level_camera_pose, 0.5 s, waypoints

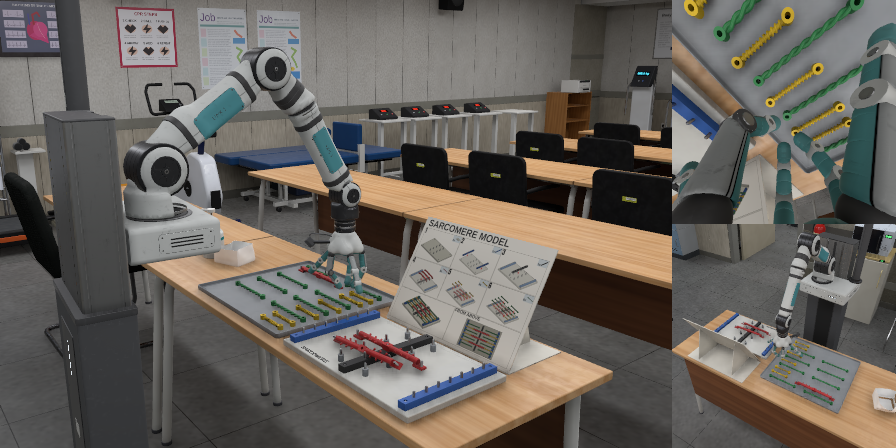R 19 600 1735, -1 100 -2, 81 2 58, 25, tips 0 -20 146, 113 -37 129, 12 17 147, -12 17 147, -113 -37 129. Base. Camera 1404, 0 24 97, 100 1 0
R505650684499600498581502558025t500500500i500500500m500500500r500500500l500500500 B500500500

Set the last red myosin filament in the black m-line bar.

R492650730500600499581501558025i501500499l499500500
